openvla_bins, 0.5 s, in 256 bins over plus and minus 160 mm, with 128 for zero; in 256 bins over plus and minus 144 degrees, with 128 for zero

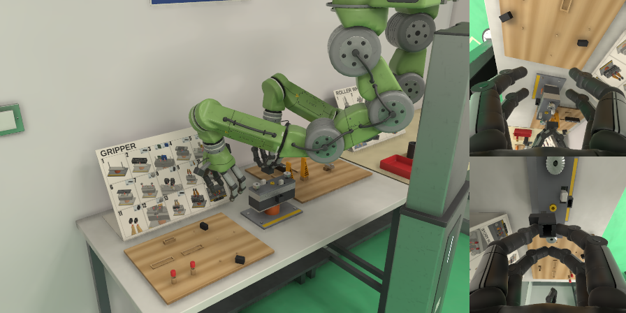R 101 25 1376, -12 94 31, 62 31 -72, 18, tips 19 -17 146, 18 17 146, -18 6 142, -18 -5 142. L -26 97 1226, 19 81 56, -75 -25 61, 59, tips 19 38 146, 18 -37 146, -18 -38 146, -18 37 146. Base. Camera 762, -2 -92 -40

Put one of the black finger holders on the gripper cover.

124 144 124 128 129 128 7 128 128 128 128 128 128 128 128 128 128 128 128 128 128 128 128 128 128 120 128 128 128 128 128 128 128 128 128 128 128 128 128 128 128
